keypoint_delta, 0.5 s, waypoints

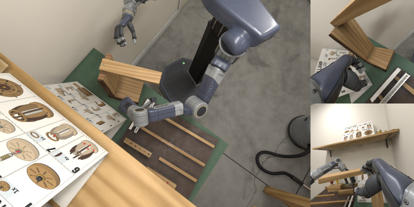R -130 896 534, 28 41 -87, -66 -58 -48, 52, tips 15 13 125, 21 80 125, 4 80 125, -12 81 122, -27 82 109. L -131 1051 238, 0 100 0, 68 0 -73, 23, tips 15 -28 124, 23 -66 125, 6 -66 126, -10 -40 66, -22 -39 59. Base. Camera 2103, 0 97 24, 100 0 0

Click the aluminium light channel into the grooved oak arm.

R518498496427468450471419494t500499500i500500500r500500500l500500500 L500500500504500496497500503t500500500r500500500l500500500 B500500500
